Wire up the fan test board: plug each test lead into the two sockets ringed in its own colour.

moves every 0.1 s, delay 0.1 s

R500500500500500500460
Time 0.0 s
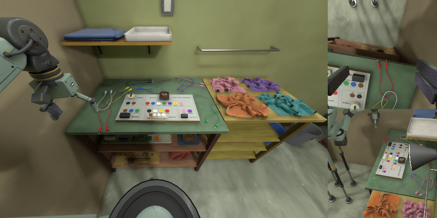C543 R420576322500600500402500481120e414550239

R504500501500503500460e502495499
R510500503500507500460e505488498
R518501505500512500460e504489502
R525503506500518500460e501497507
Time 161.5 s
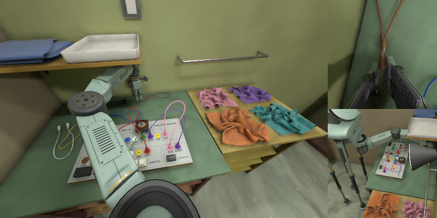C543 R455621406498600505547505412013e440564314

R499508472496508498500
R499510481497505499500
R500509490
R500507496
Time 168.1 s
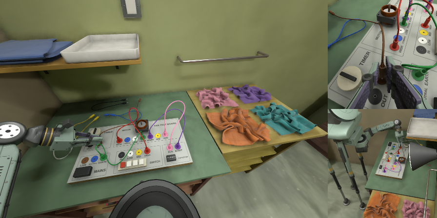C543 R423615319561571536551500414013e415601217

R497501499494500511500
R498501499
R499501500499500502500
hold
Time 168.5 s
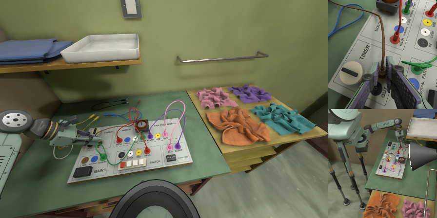C543 R422614319549582529551500414013e413593218

hold
hold
hold
R500501500501500499493
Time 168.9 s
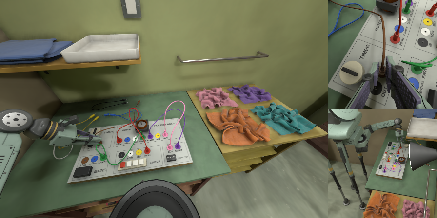C543 R422614319549582529551500414013e413593218

R499501499503500496493
R499502499504499495494
R499504499
R500507500501500499500
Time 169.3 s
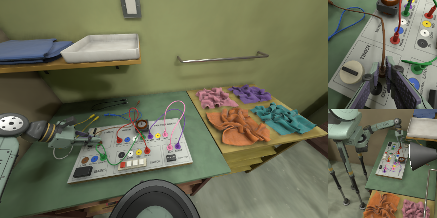C543 R421614318552579533552501415012e414596217

R500509500
R500512500
R500514501
R500516501
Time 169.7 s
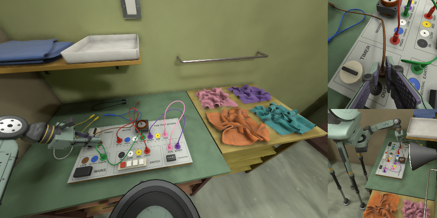C543 R421615318553578534552502414012e414598217

R501516501
R500516501
R499501501500500500500
R500500501499500500500
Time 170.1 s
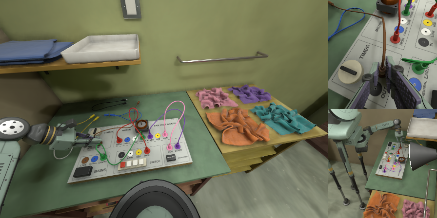C543 R421617318553578534552502414012e415599216

R501498501
hold
hold
hold
hold
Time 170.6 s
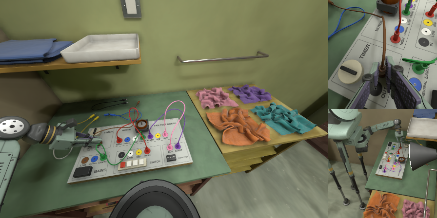C543 R421616318553578533552502414012e415598216

R501500500499500500500
hold
R501499500500500499500
R500498500501500498500
R500498500501500496500
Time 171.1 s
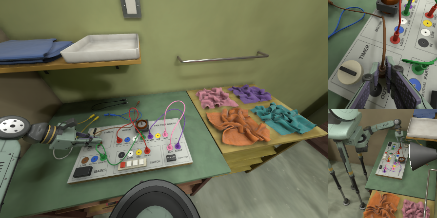C543 R422616318554578533552501414012e415598216

R501500501501500495500
R501502501
hold
R500502500
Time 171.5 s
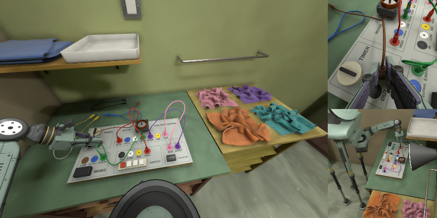C543 R422616318557575534552499414012e415600217

R500503500
R500504500
R500503500
R500502500
